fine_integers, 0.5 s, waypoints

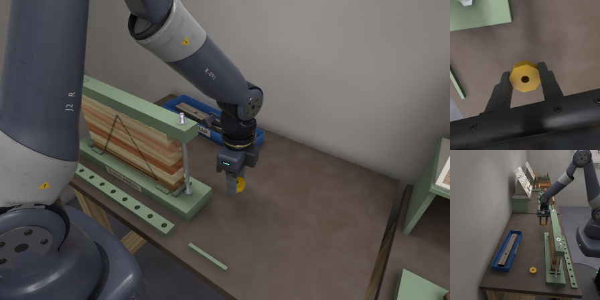R 433 -113 882, 1 -1 -100, 98 18 1, 38. Base. Camera 26 -363 1363, 64 45 -62, 58 -81 2
43303,-11255,88228,20086,24008,39,3785,0,0,0

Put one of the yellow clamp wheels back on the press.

41960,-9197,105108,12039,28961,-81,144,1,5,2
